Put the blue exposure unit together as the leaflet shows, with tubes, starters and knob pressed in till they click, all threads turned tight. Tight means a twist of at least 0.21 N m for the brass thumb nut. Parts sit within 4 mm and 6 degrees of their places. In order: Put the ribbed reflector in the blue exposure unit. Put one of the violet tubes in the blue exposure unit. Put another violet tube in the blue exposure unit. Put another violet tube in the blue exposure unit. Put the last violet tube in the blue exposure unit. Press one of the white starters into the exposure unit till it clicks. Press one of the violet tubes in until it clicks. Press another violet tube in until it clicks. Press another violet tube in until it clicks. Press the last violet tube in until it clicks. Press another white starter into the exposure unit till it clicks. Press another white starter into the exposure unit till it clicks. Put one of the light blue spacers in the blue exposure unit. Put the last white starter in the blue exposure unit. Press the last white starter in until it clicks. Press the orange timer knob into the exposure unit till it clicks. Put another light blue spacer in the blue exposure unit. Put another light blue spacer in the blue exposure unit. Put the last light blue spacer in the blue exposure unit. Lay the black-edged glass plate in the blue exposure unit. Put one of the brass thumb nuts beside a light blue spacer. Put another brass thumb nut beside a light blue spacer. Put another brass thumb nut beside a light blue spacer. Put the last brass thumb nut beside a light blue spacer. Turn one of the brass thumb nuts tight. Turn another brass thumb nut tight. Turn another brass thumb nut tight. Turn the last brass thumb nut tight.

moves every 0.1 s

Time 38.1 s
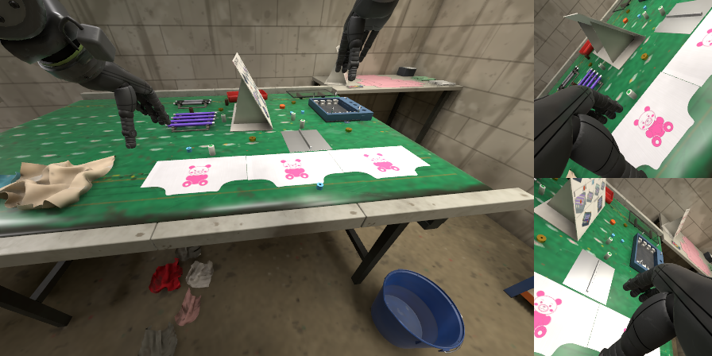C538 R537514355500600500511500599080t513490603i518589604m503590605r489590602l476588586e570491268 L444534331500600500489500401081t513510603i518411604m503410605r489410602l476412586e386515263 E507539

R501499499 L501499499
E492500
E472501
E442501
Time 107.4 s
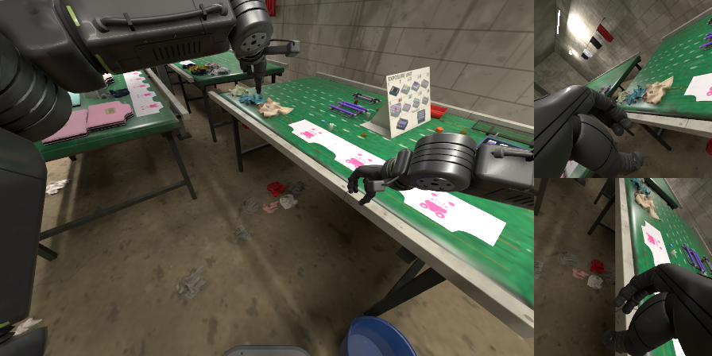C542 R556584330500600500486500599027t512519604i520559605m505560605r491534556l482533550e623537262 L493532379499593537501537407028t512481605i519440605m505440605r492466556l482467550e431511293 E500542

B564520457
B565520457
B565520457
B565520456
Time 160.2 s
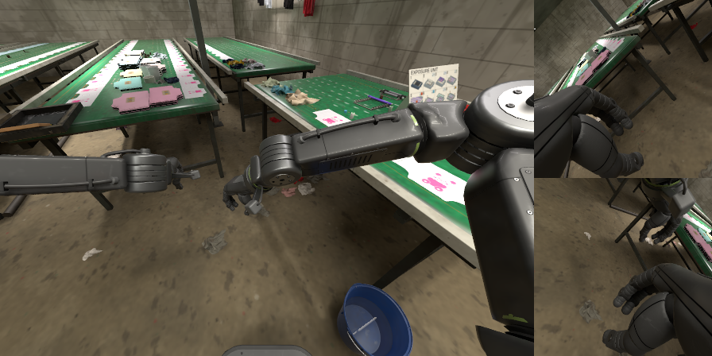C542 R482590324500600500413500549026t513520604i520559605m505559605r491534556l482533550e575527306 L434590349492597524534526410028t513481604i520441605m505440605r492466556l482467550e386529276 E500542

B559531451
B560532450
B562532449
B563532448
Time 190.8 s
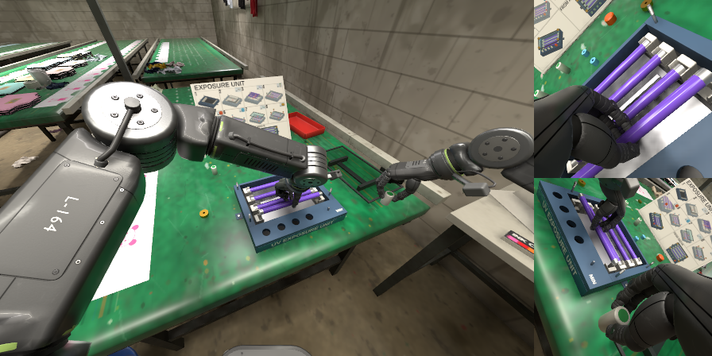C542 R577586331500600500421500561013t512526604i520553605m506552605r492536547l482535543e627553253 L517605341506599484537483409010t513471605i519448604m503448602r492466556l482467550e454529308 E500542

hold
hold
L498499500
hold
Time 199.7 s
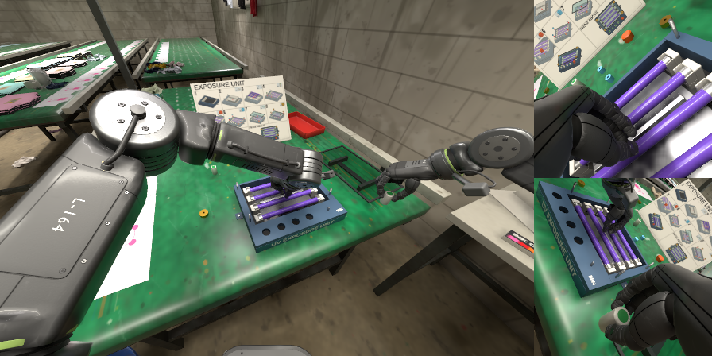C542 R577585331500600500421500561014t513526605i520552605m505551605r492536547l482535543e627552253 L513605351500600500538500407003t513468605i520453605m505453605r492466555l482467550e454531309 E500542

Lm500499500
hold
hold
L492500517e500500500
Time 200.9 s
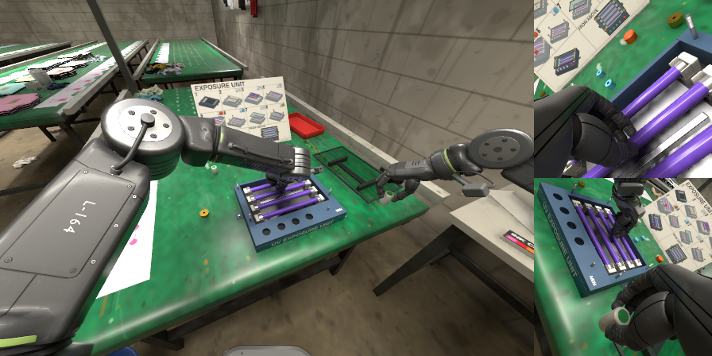C542 R577585332500600501421500561014t513525605i519552605m505551605r492536547l482535543e627553253 L510609361500600501538500407005t512469605i520453605m506451605r492466555l482467550e454534311 E500542

L499512499i500500501m500503500
L499504499
L499495499
L499489499m499504499
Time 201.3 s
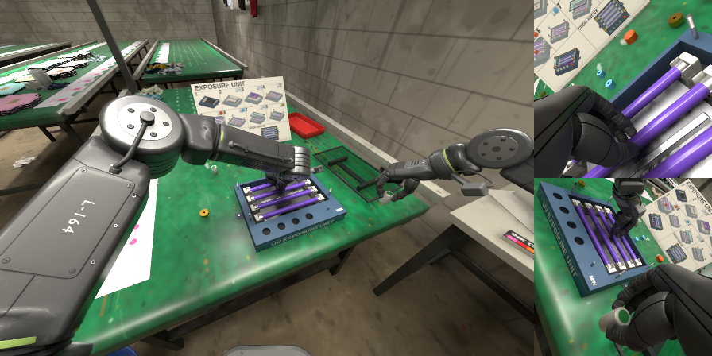C542 R577586332500600500421500561014t512526605i519552605m505552605r492536547l482535543e627553253 L509608361500600500538500407005t512470605i520453606m506452606r492466555l482467550e454533310 E500542

L500486498
L500487498t501498499m500501499
Lm500499500
hold
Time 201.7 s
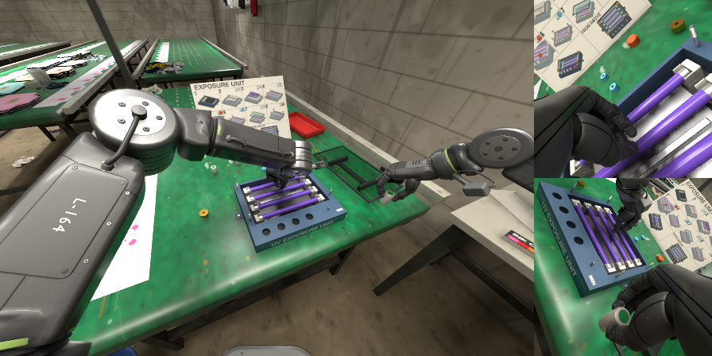C542 R577585331500600500421500561014t512526605i519552605m505552605r492536547l482535543e627553253 L510604360500600500538500407002t513468604i520453606m505454605r492466555l482467550e453531309 E500542

Lt500501500i500500499
Lm500499500
hold
L495499508
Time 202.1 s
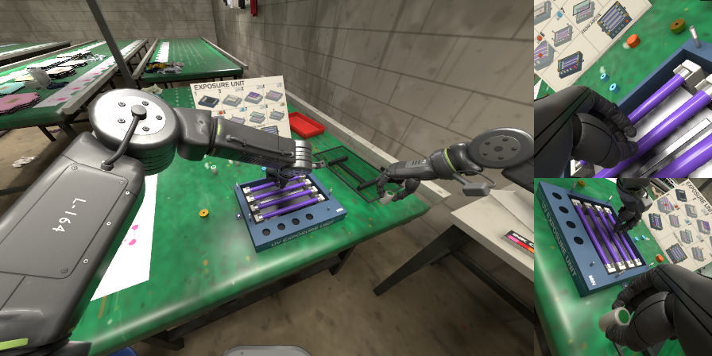C542 R577585331500600500421500561014t512526605i519552605m505552605r492536547l482535543e627552252 L510604360500600500538500407003t513468604i520453605m505453605r492466555l482467550e453531309 E500542

L488500526
L485503532500500501500e500511503
L488508524
L494512510
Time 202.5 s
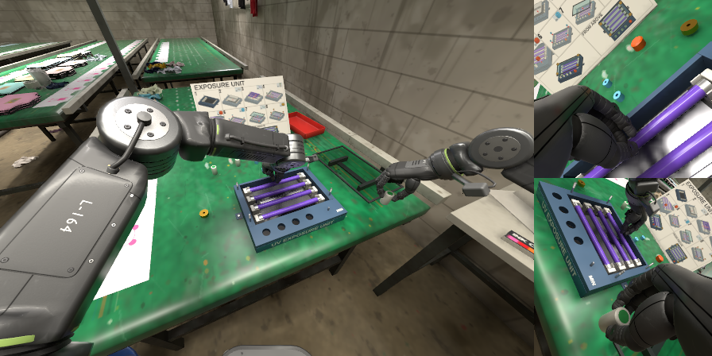C542 R577585331500600500421500561014t512526605i519552605m505552605r492536547l482535543e627553252 L506606368500600499538500407003t513469604i520453605m505453605r492466555l482467550e453534310 E500542

L498514502501501500500
Ri499494498 L499514499
L499514499t500498500
L499516499t501493498i500503499m500502499r500500499l500500499
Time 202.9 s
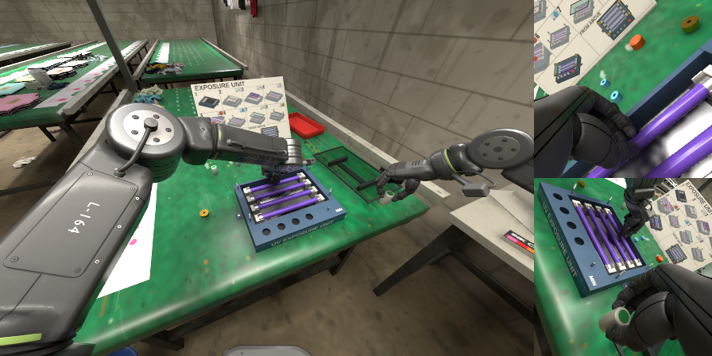C542 R577585332500600501421500561014t512526605i519553605m505552605r492536547l482535543e627553253 L506608370499600501537501407004t513469604i520453605m505454604r492466555l482467550e454537311 E500542

Rt502516494m500492497 Lr500500498
L499510499m500502500l500500498
L499501499r500500498
Rt501517494i499492498m500491496 L499493499
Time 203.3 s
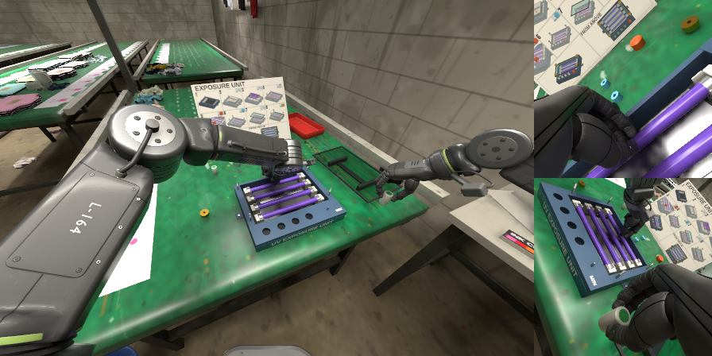C542 R577586332500600500421500561014t512526604i519553605m505552605r492536547l482535543e627553254 L506608370499600502537502407002t513468604i520454605m505453604r492466554l482467548e454537312 E500542

L499488499
L499486498
Rt501518494i499491497 Lt499504501i500498501m500498501r500500502l500500501
Rm499490496 L499494498
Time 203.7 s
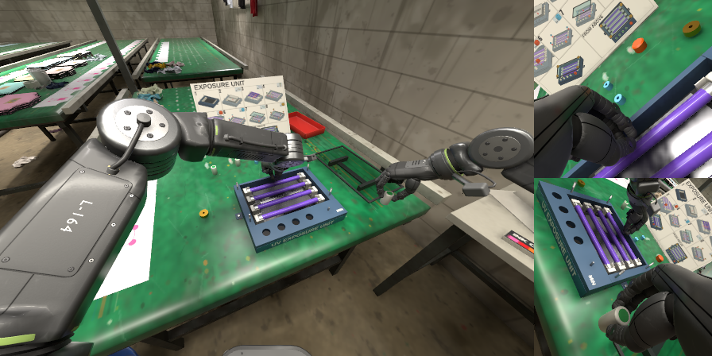C542 R577585331500600500421500561014t512526604i519553605m506552605r492536547l482535543e627553252 L506605369499600500537500407000t513464603i520455604m505455604r492466553l482467548e452535310 E500542

hold
Rt502519493 Lt500502501r500500501l501500501
Rt502520493m500490495 Ll501500501
Ri499491497m500489495 L499500499
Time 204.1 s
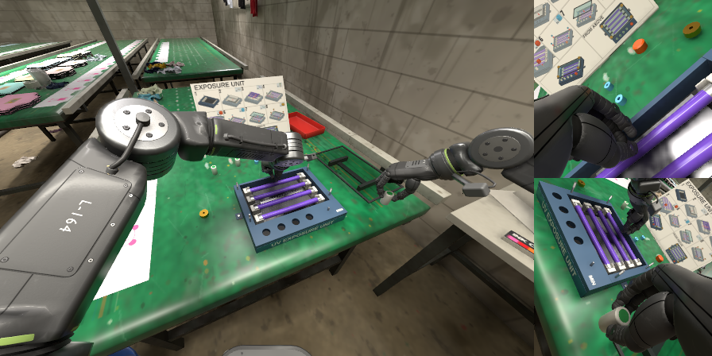C542 R577585331500600500421500561013t512526604i519553605m505552605r492536547l482535543e627553252 L506604369499600500537500407003t513468604i520453605m505453605r492466555l482467549e452534310 E500542

L499505499500499499500l500500501
Rt502521492 L500511499
L500516499
L499517499
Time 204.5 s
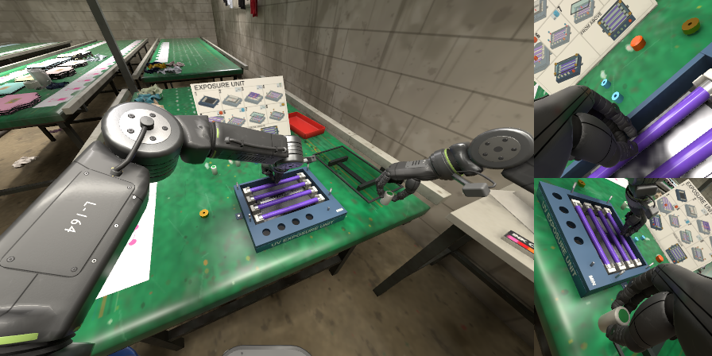C542 R577585331500600500421500561013t512526604i520552605m506552605r492536547l482535543e627553252 L506607369500600500538500407003t513468604i520453605m505453605r492466555l482467550e453536311 E500542

L499516499
L499518498
L499519499
L499517499m500500502
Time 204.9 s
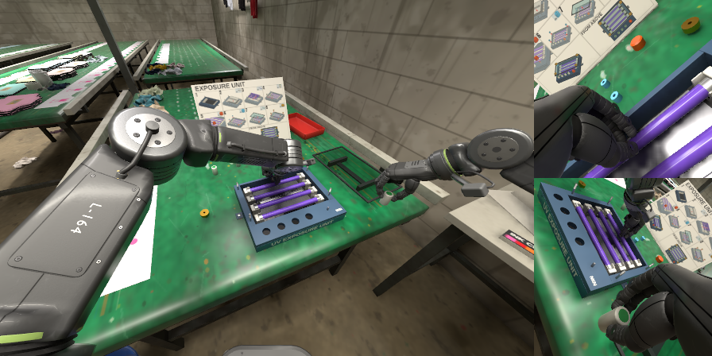C542 R577585332500600501421500561013t512526604i520552605m506552605r492536547l482535543e627553254 L506609371500600502538502408003t513469604i520453605m505453604r492466555l482467550e453538312 E500542

L499507499
Rt503521492 L499497499t500499500m501499503
L499491499
L499487498
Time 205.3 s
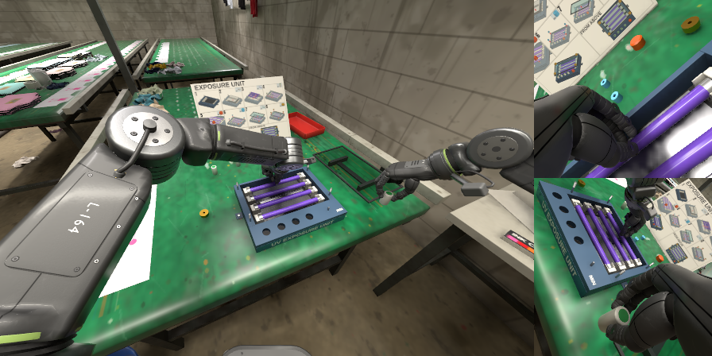C542 R577586332500600500421500561013t512526604i520552605m506552605r492536547l482535543e627553253 L506607370500600500538500407004t513469605i520453605m506453606r492466555l482467550e453537311 E500542

Lm500499501
L499492497m500500499
hold
hold
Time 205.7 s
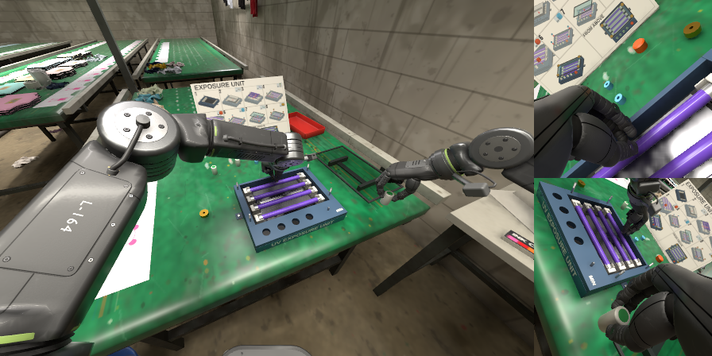C542 R577585331500600500421500561013t513526604i520553605m506552605r492536547l482535543e627553252 L506605369500600500538500407003t513468605i520453605m506453606r492466555l482467550e452536311 E500542

hold
L499499499
R491500499 L499491499t500506500i500494500m499495500
R476500499 L499478499t500511500i500489500m499489500
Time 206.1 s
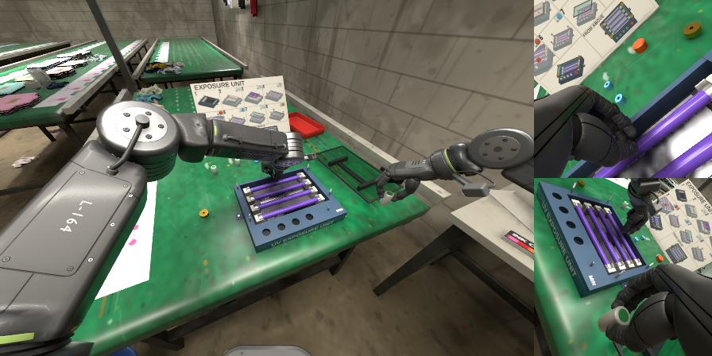C542 R576585331500600500421500561013t513526604i520553605m506552605r492536547l482535543e627553253 L506604369500600500538500407005t513469605i520452605m506452605r492466555l482467550e452535310 E500542

R456501499 L493464501500501500500t500515500i500486500m500486500e493481495
R438502499 L483455505500504500500t500511500e482476493
R426502499t504521492m498488494 L467458510500511500500m500494500e466478493
R421502499 L451472516500519500500e448488493
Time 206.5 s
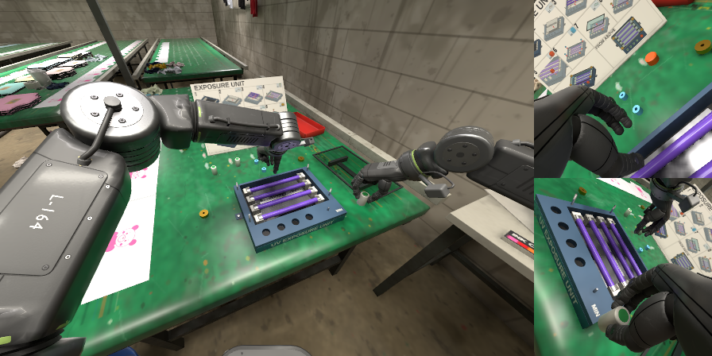C542 R558586331500600500421500561013t513526604i520553605m506552605r492536547l482535543e624551262 L501591371500600500533500406032t513483605i520439605m506438605r492466555l482467550e446528308 E500542

R422507499 L439486520500526500500e437499493
R426515499 L432495523500529500500e433508491
R440525499t501521492i498490497 L430498524500531500500e436514488
R462533499 L429500524501531500500e442520487
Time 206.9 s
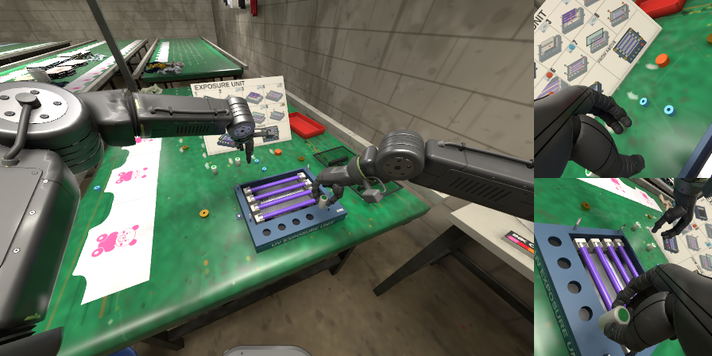C542 R534591331501600500421501561013t515526604i520553605m504550604r492536547l482535543e616550279 L480588378500600499502499400033t513483605i520438605m505438605r492466555l482467550e425529305 E500542

R482531499 L429500524501532500500e449525487
R494520498t499521493 L429500524501532500500
Rt498514496i499493498m501493497 L434509523501528500500
L443524519501522500500
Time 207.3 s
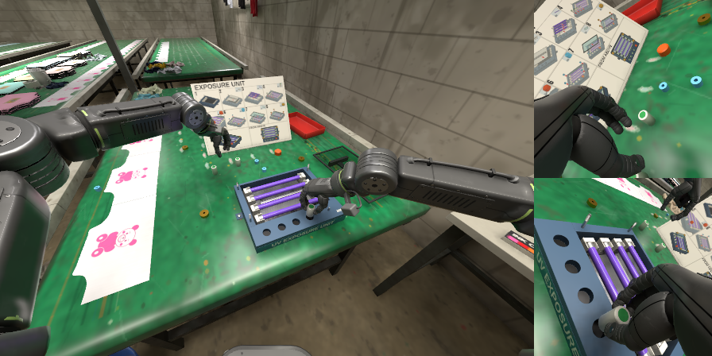C542 R529599331500600500421500561013t514526604i519553605m504551604r492536547l482535543e614553282 L457589387500600499466500406033t513483605i520438605m505438605r492466555l482467550e409538301 E500542

L459536513501515500500
Rt499515495 L477540507
L490533502
L498519500
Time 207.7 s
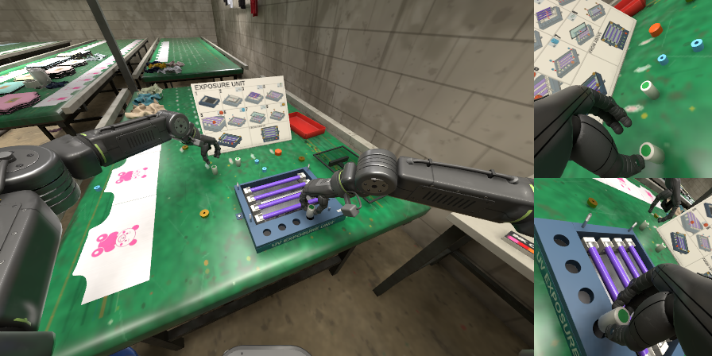C542 R530599331500600500421500561014t513526605i519553605m505551605r492536547l482535543e615553282 L446601390501600500454500411033t513483605i520438605m505438605r492466555l482467550e407549301 E500542

hold
Rt500517495m500491496
Rt500517494i500492498
hold
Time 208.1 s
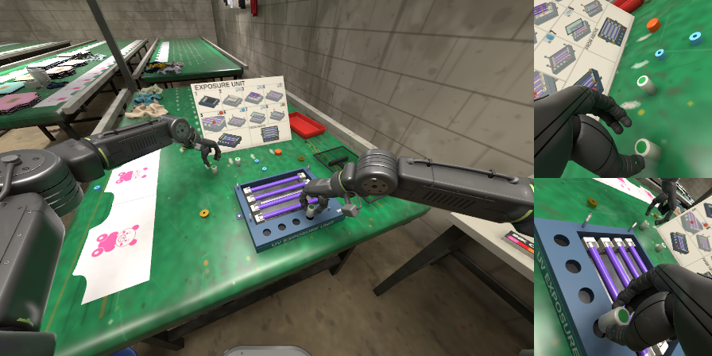C542 R530599331500600500421500561014t512526605i519553605m505551605r492536547l482535543e614553282 L446603390500600500454500411033t513483605i520438605m505438605r492466555l482467550e407550301 E500542

Rm500490495
Rt501518493
R501500499t501519493 L501499498
Rt502519493i498492497
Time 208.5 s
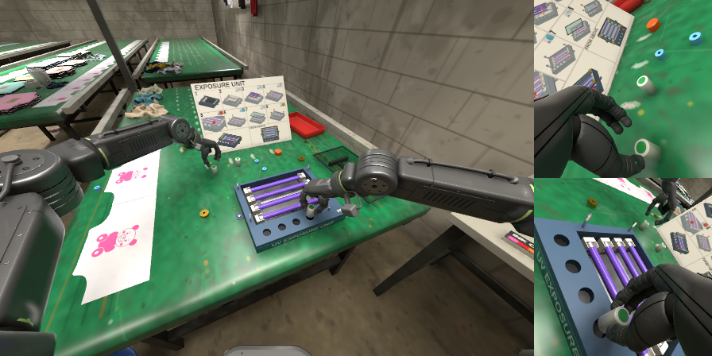C542 R530599331500600500421500561013t512526604i521552605m506552605r492536547l482535543e614553282 L446603390500600500454500411033t513483605i520438605m505438605r492466555l482467550e407550301 E500542

R501500500m499489495
hold
Rt502520493
Ri498491497m499488494
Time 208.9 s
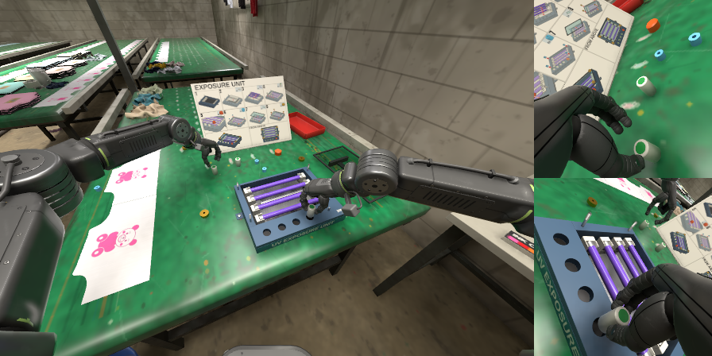C542 R530599331500600500421500561013t512526604i520552605m506552605r492536547l482535543e614553282 L446603390500600500454500411033t513483605i520438605m505438605r492466555l482467550e407550301 E500542

Rt503521492
hold
R500501498 L500502498
R500502497 L500504498
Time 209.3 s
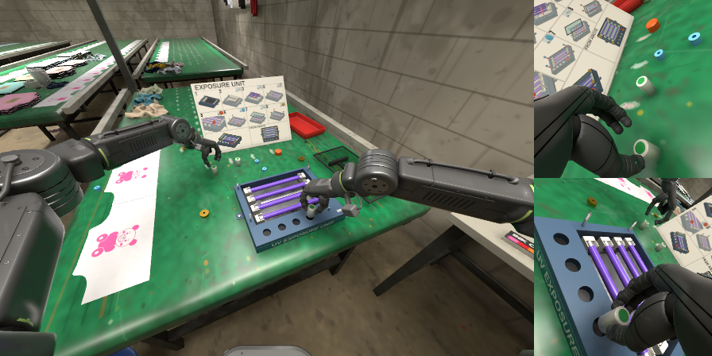C542 R530599331500600500421500561013t512526604i520552605m506552605r492536547l482535543e615553282 L446603390500600500454500411033t513483605i520438605m505438605r492466555l482467550e407550301 E500542

R501503497 L500506498500501500500
R501503498 L500506498
R500503498 L500506498e503500502
R500504499 L499506498500500501500e503500502
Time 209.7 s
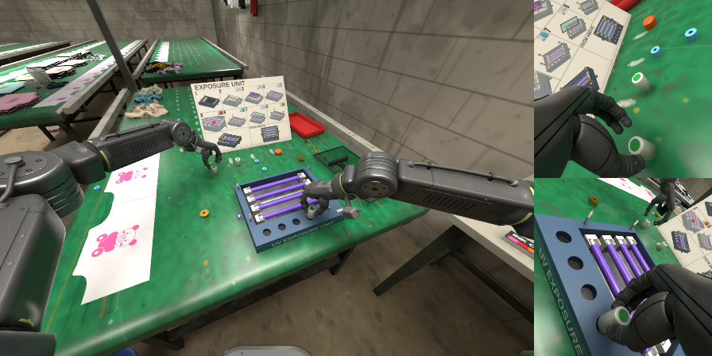C542 R530601331500600500421500561013t512526604i520552605m506552605r492536547l482535543e615553282 L446606390500600500453500412033t513483605i520438605m505438605r492466555l482467550e407551301 E500542

R500504499 L499506499
R500504499 L500507499
R500504499 L500507499
R500504499 L500507498
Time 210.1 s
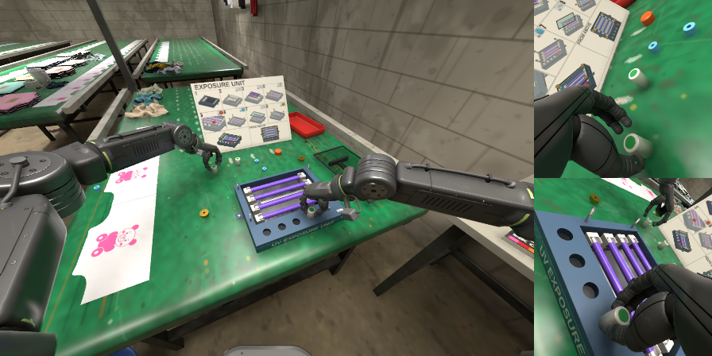C542 R530602331500600500421500561013t512526604i520552605m506552605r492536547l482535543e615554282 L446608390500600500453500412033t513483605i520438605m505438605r492466555l482467550e407551302 E500542

R500504499 L500506498
R500503499 L500506499
R500503498 L500506499
hold
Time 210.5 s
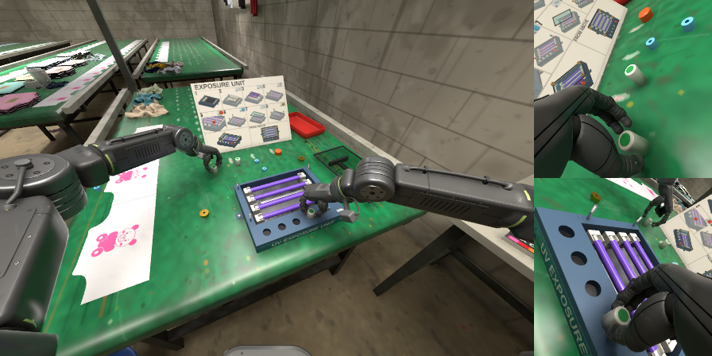C542 R530603331500600500421500561013t512526604i520552605m506552605r492536547l482535543e615554282 L446610390500600500453500412033t513483605i520438605m505438605r492466555l482467550e407552302 E500542

R500501499
R500500499
hold
hold
R500502499t504525489i498488495m499485492 L500500499
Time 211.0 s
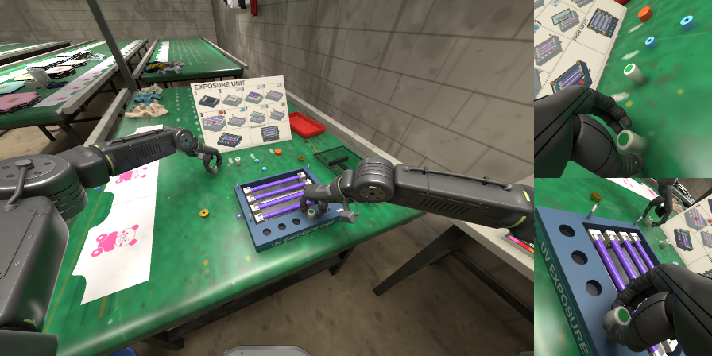C542 R530604331500600500421500561013t512526604i520552605m506552605r492536547l482535543e615555282 L446611390500600500453500412033t513483605i520438605m505438605r492466555l482467550e407552302 E500542

R500504499t507537479i497481492m498480488r499500500
R500507499t507540476i497480491m498478487
R500510498t507541475m497478486
R500512498
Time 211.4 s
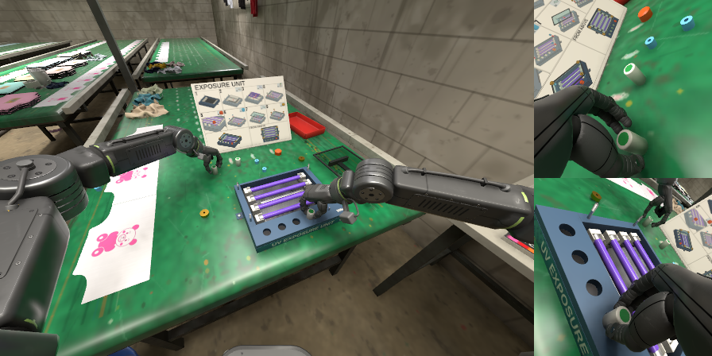C542 R530604331500600501421499561013t513527604i516553605m505551604r491536547l482535543e615555282 L446611390500600500453500412033t513483605i520438605m505438605r492466555l482467550e407553302 E500542

R501513499i501479491
Rt506541474m499480490
hold
R500505498
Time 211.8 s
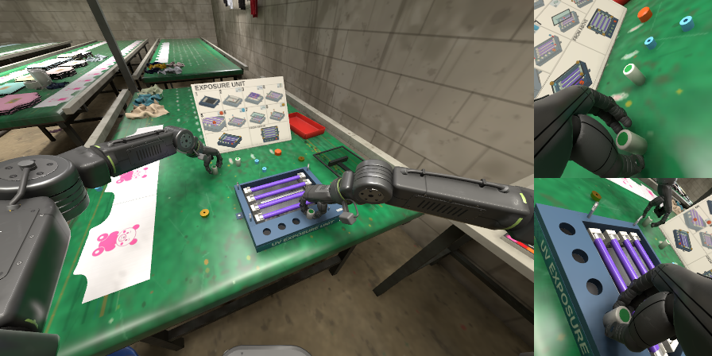C542 R530605332500600502421499561013t514527604i518552605m505551604r491536547l482535543e615556283 L446611390500600500453500412033t513483605i520438605m505438605r492466555l482467550e408553303 E500542

R500499498
R500498498
hold
hold
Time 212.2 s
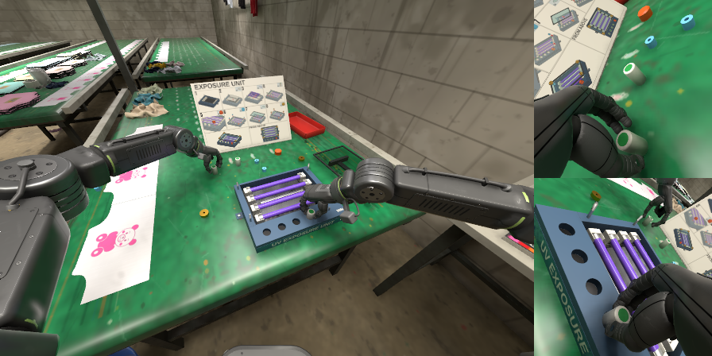C542 R530604331500600501421500562013t514527604i518553605m506552605r491536547l482535543e615555281 L446611390500600500453500412033t513483605i520438605m505438605r492466555l482467550e407553302 E500542

Rt504538477i499480491
hold
Rt505540474i497479490m498479487 L500499498
Rt502523491i494491497m499488495 Lt500494500i500504500m500505500
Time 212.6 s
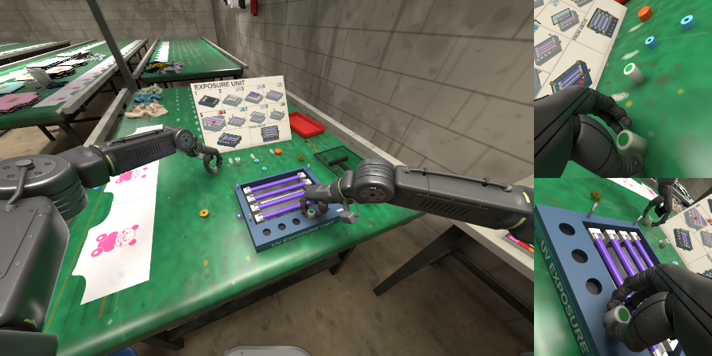C542 R530604331500600501421500562010t514527604i524549604m506552605r491536547l482535543e615555281 L446611390500600500453500412033t513483605i520438605m505438605r492466555l482467550e407552302 E500542

Rt500499500i496502501m500499500
Ri499502501m501501500 Li500505500m500505500
Rt501498500i499503500m501502500 Lt500495500i500504500m500505500
Rt501499500i499503500m501502500 Lt500496500i500504500m500505500
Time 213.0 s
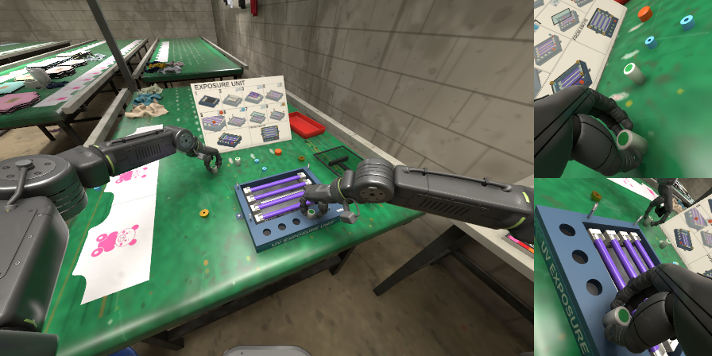C542 R530604331500600500421500561016t514525604i521553605m505553606r491536547l482535543e615555282 L446611390500600500453500412023t513478605i520443605m505443605r492466555l482467550e407552302 E500542

Rt501498500i499503500m500502500 Lt500496500i500504500m500505500
Rt500492500i500509500m500508500r500500502l500500502 Lt500495500i500505500m500505500
Rt499492500i500508500m499510499r500499503l500499503 Lt500500499i500505500m500501500
Ri500505500m500507499r500498506l500498505 Lt500494498i500502499m500503498
